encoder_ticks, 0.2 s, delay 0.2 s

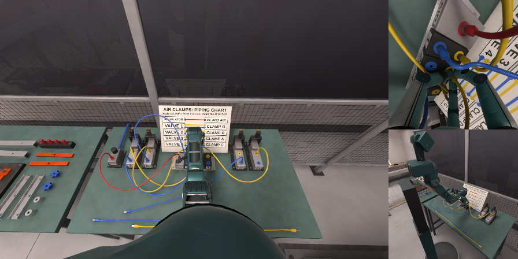R joints -14 27 69 1 -110 2, 548 119 80, 43 9 -90, 88 19 43, 5, tips 0 -10 150, 9 5 152, -10 6 151. Torso joints 830. Base. Head 13 51. Camera 99 17 869, 62 14 -77, 22 -97 0
1884,2353,2834,2054,793,2076,5,0,-10,150,9,5,152,-10,6,151,830,0,0,2048,2195,2627

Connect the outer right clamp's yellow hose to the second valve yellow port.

1887,2353,2841,2058,780,2076,38,0,19,130,-28,-16,116,27,-16,116,829,0,0,2048,2196,2627
